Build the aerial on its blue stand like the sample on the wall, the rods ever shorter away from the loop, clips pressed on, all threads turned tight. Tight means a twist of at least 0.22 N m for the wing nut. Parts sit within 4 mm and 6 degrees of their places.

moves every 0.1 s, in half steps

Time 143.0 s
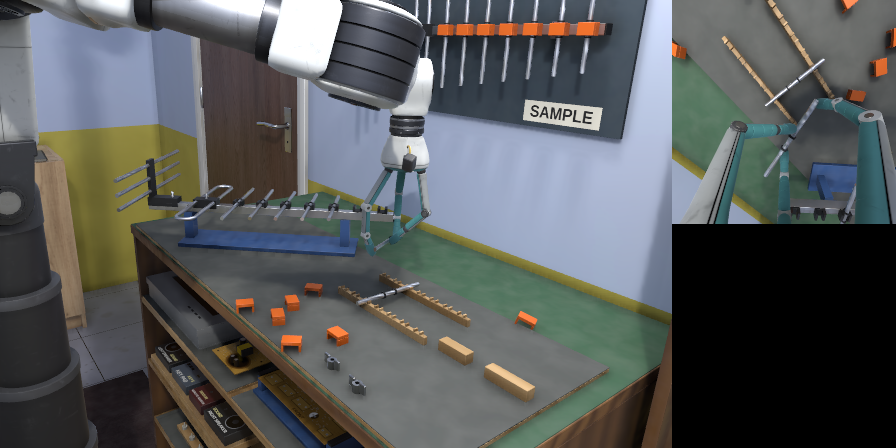C518 R531587485500600500415500553074t500515689i549529700m451529700e507502400

R473468618501466497500e501486605
R475468617501466497500
R475472617501466497500
R476474619502468499500
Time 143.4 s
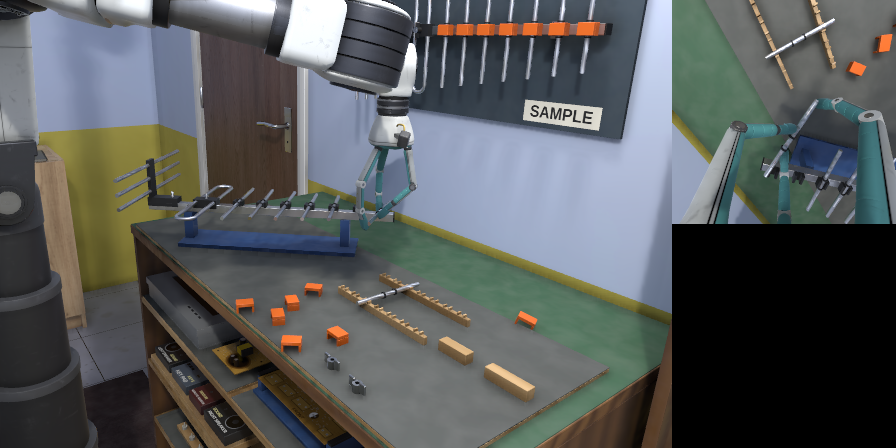C518 R527581510500600500405500532074t500515689i549529700m451529700e507500420

R474482615500468500500
R476490608500470500500
R480504581502478499500
R487514550501486497500
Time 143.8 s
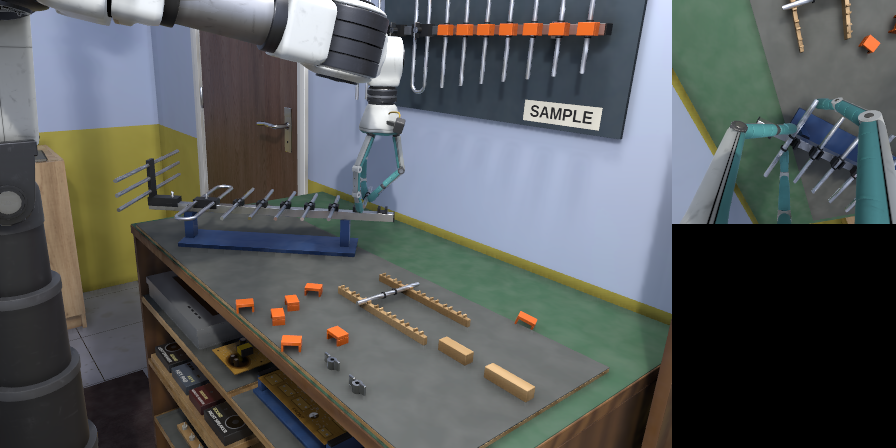C518 R523578529499600500401500514074t500515689i549529700m451529700e501499440

R494514522
hold
R498504501502500499500
R497502499
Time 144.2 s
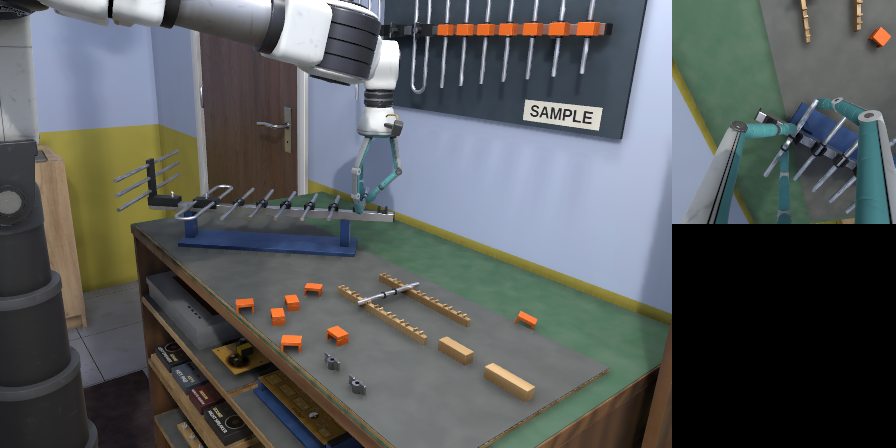C518 R523580532500600500401500511074t500515689i549529700m451529700e500499442

hold
hold
hold
R487508501
R478516500
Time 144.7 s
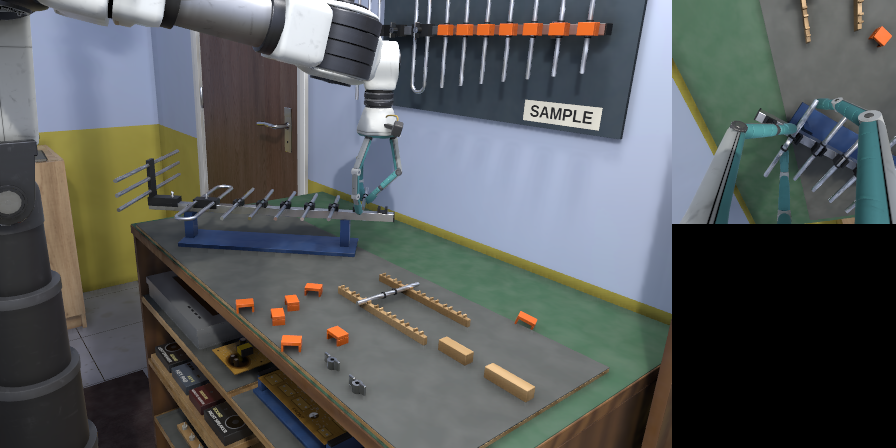C518 R523580532500600501401500511074t500515689i549529700m451529700e500500442

R474524499
R480526499500502500500
R487524501
R494520500
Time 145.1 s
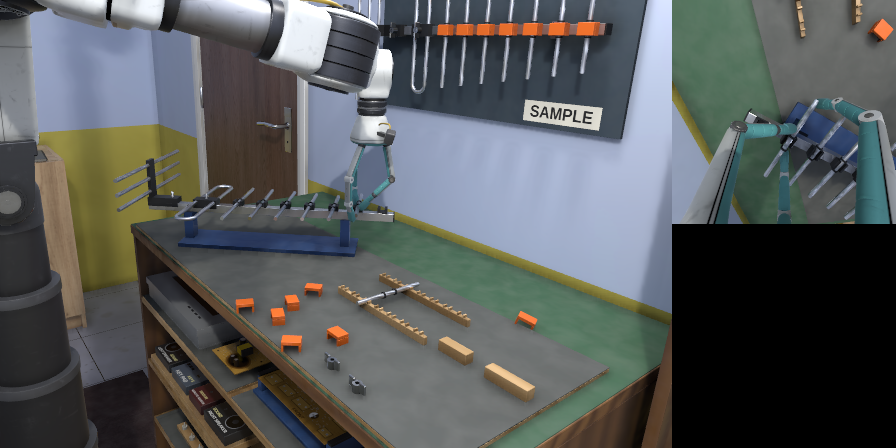C518 R519585532500600500401500512074t500515689i549529700m451529700e500502442

R496514500e500496506
Re501494504
hold
R498500501
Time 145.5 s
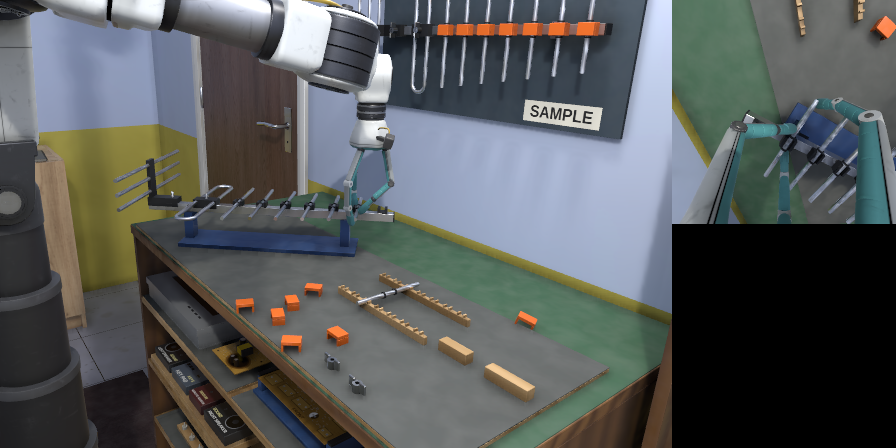C518 R519586532500600500401500512074t500515689i549529700m451529700e500502442

hold
hold
hold
hold
R496500501
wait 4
Rt500491505
hold
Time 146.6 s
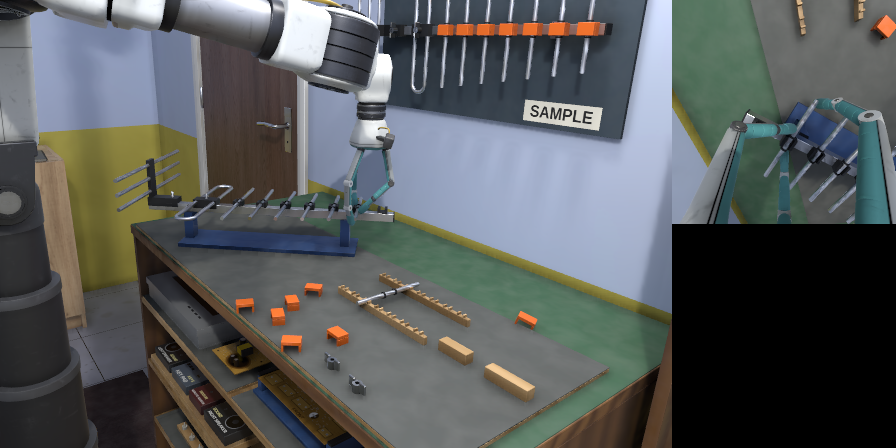C518 R519586532500600501401500512073t500515690i549529700m451529700e500502442

Rt500491505i495493500
Rt500490504i500498500m502495500
Rt500490504i501499500m501496500
Rt500490504i502499500m500496500
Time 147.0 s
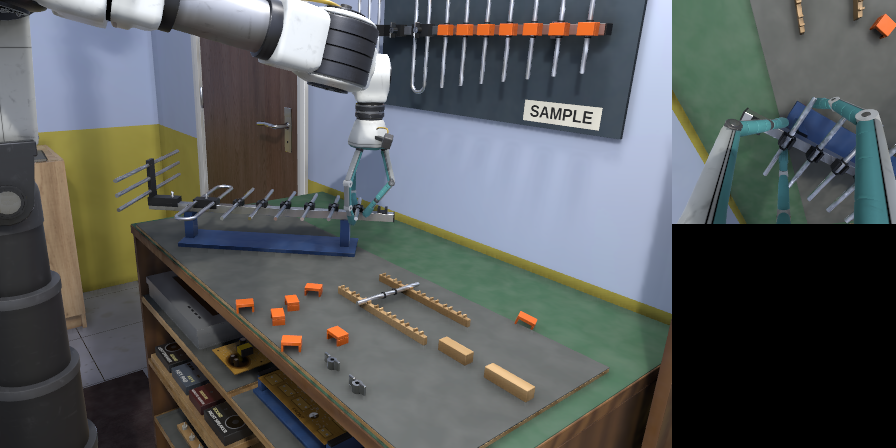C518 R518586532500600501401500512060t500502696i547524700m452527700e499502442

hold
hold
hold
R493500498
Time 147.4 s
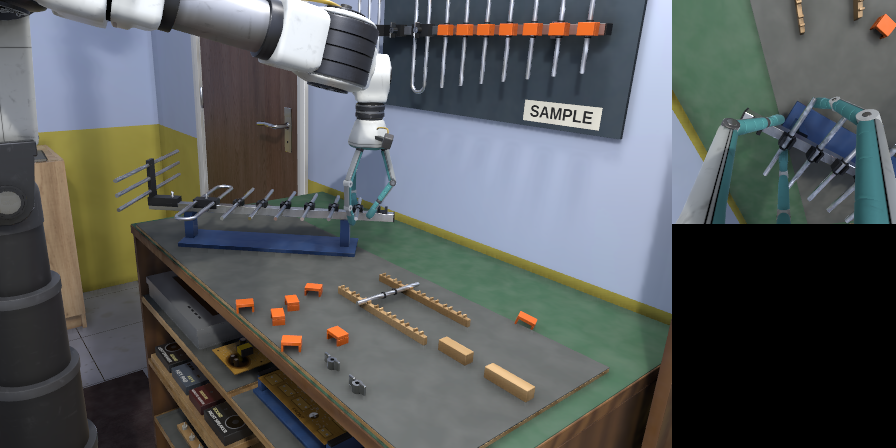C518 R518586532500600501401500512064t500494700i548525700m451527700e499502442

R485496500498500501500
R483474500
R487452494500502500500
R497450460500514500500
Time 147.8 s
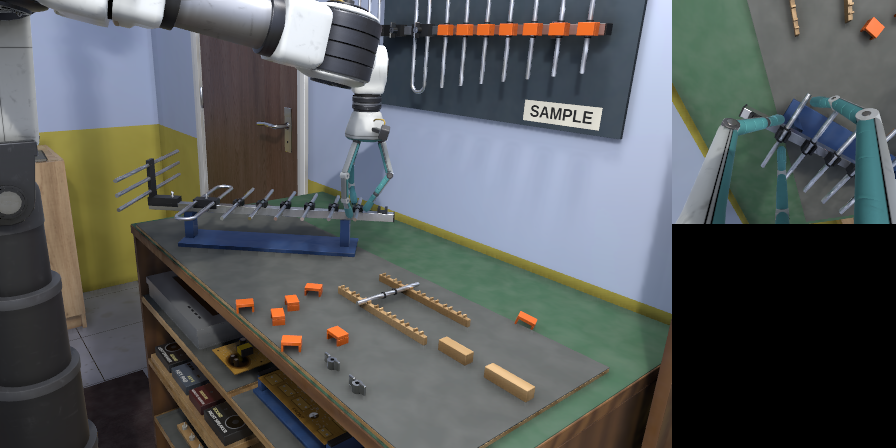C518 R517581531500600500401500513063t500494700i549523700m452523700e500500441

R504466423500528500500
R506484429500526500500
hold
hold
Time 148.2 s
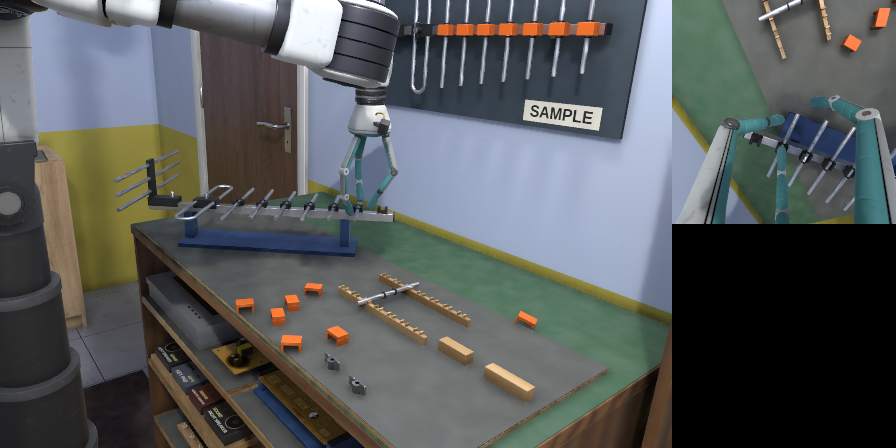C518 R518578521500600501403500525063t500494700i549523700m452523700e505499430

R495502504498500501500
hold
hold
R497500499
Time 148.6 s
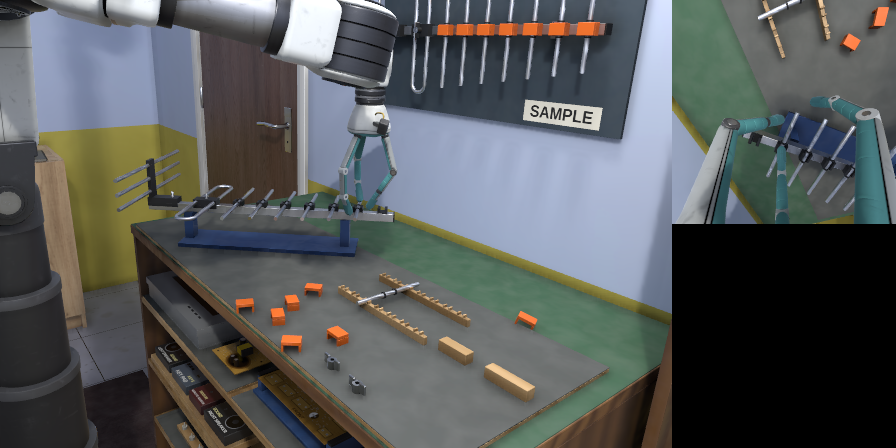C518 R518578522500600500403500525063t500494700i549523700m452523700e504499430

R499500496500502500500
R500502485500506500500
R501504470500510500500
R501506454500514500500
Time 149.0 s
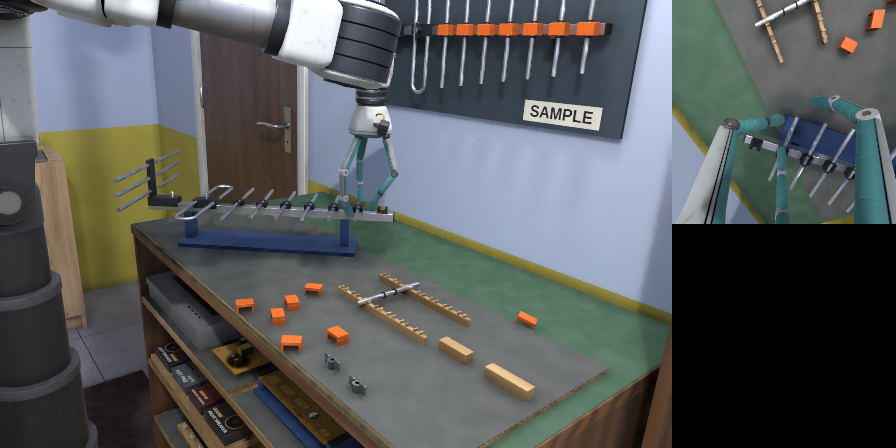C518 R518578519500600500404500528063t500494700i549523700m452523700e505500428

R504506449500516500500
R504506455500516500500
R505508457499516498500
R507522435499524498500
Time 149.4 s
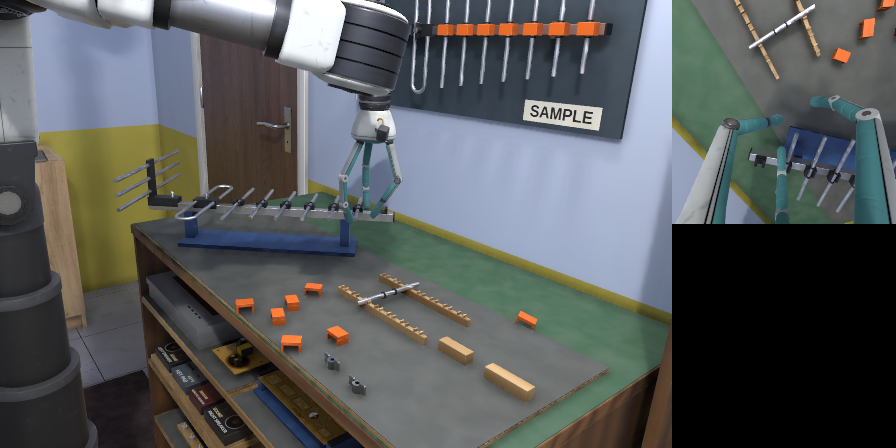C518 R519579510500600500408500539063t500494700i549523700m452523700e507501419

R509536408500534500500
R512546388500540500500
R514548383500542500500
R514550383498542501500e494504393
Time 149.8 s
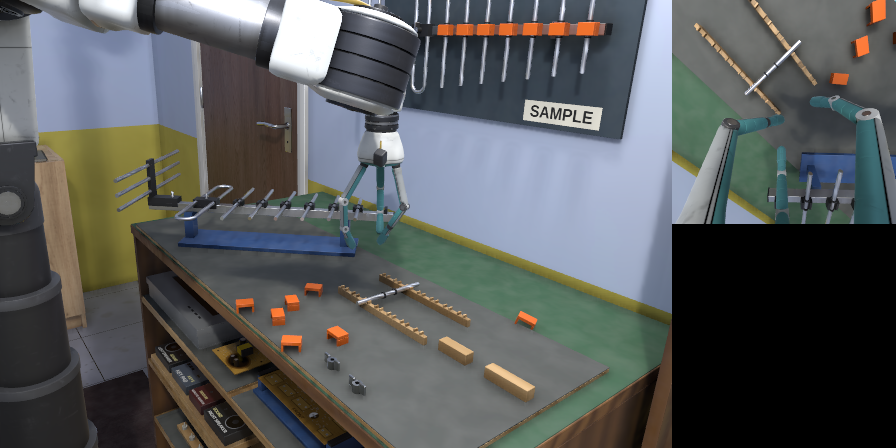C518 R522587490501600500420500560063t500494700i549523700m452523700e507504402

R513548385498540501500e489502397
R512546388498540501500
R510546399500536500500
R507538424500528500500
